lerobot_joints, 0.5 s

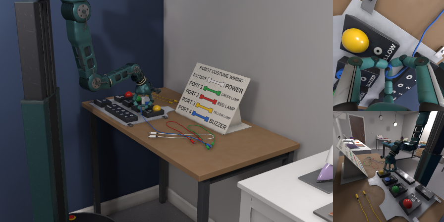R joints -51 4 96 -8 -64 -167, 329 286 38, -3 -3 -100, -78 -63 4, 10, tips 0 -11 134, 12 7 137, -12 7 137. Torso joints 812. Base. Camera 657 -1979 825, -8 94 -33, 100 9 0
{"j1.pos": -50.8, "j2.pos": 4.0, "j3.pos": 96.4, "j4.pos": -8.0, "j5.pos": -63.9, "j6.pos": -167.1, "grip.pos": 7, "thumb_x.pos": 0.0, "thumb_y.pos": -11.3, "thumb_z.pos": 134.1, "index_x.pos": 12.5, "index_y.pos": 7.2, "index_z.pos": 137.1, "middle_x.pos": -12.1, "middle_y.pos": 7.0, "middle_z.pos": 137.5, "t1.pos": 811.9, "forward.pos": 0.0, "left.pos": 0.0, "turn_left.pos": 0.0}

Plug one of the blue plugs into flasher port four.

{"j1.pos": -50.7, "j2.pos": 4.1, "j3.pos": 96.2, "j4.pos": -8.0, "j5.pos": -63.6, "j6.pos": -167.2, "grip.pos": 0, "thumb_x.pos": 0.0, "thumb_y.pos": -7.8, "thumb_z.pos": 132.0, "index_x.pos": 0.2, "index_y.pos": 0.0, "index_z.pos": 128.4, "middle_x.pos": 1.4, "middle_y.pos": -1.0, "middle_z.pos": 128.0, "t1.pos": 811.8, "forward.pos": 0.0, "left.pos": 0.0, "turn_left.pos": 0.0}
